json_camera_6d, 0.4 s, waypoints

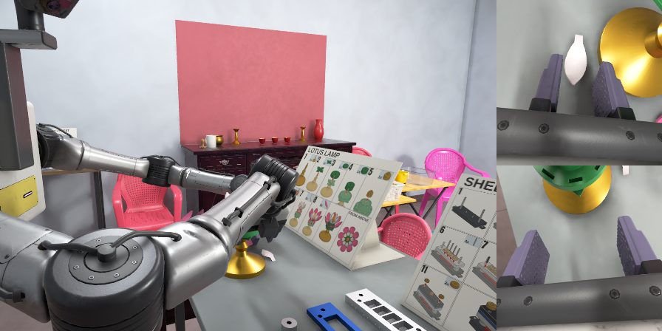R 15 144 687, -16 67 72, 94 -12 32, 74. L 41 202 888, 31 73 -61, -92 7 -39, 35. Base. Camera 1178, 0 -98 -17
{"right": {"position": [0.015, 0.144, 0.687], "rotation": [-0.302, -0.731, 0.612, 0.939, -0.118, 0.322], "gripper": 0.074}, "left": {"position": [0.041, 0.202, 0.888], "rotation": [0.244, -0.679, -0.693, -0.918, 0.068, -0.390], "gripper": 0.035}, "base": [0.000, 0.000, 0.000]}

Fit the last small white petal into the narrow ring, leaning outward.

{"right": {"position": [0.015, 0.144, 0.688], "rotation": [-0.302, -0.731, 0.612, 0.939, -0.118, 0.322], "gripper": 0.074}, "left": {"position": [0.055, 0.228, 0.866], "rotation": [0.245, -0.678, -0.693, -0.918, 0.069, -0.391], "gripper": 0.039}, "base": [0.000, 0.000, 0.000]}
